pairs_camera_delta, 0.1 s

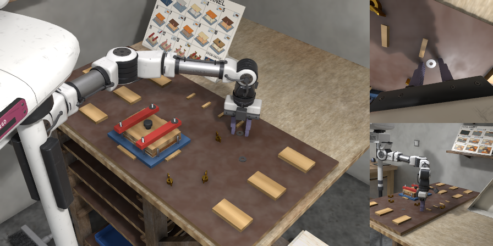R 179 26 1449, 0 78 63, 97 15 -18, 34. Base. Camera 1837, 0 -77 -63

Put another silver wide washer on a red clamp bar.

position x=+0 y=+2 z=+1 rotation rx=+0.0 ry=-0.3 rz=+0.4 grip=-15
